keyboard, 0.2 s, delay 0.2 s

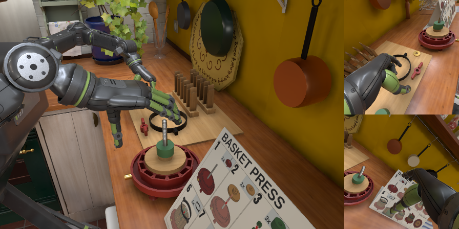R -54 279 420, 30 94 12, 88 -33 34, 96, tips 15 -12 123, 21 106 124, 4 106 125, -13 107 122, -28 104 102. L -121 477 931, -14 91 -40, -95 0 32, 44, tips 15 -6 124, 15 -88 125, 7 -43 74, -10 -40 66, -22 -39 60. Base. Camera 1502, 0 51 86, 100 1 0

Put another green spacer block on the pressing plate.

L> a13 f11 w48 e12
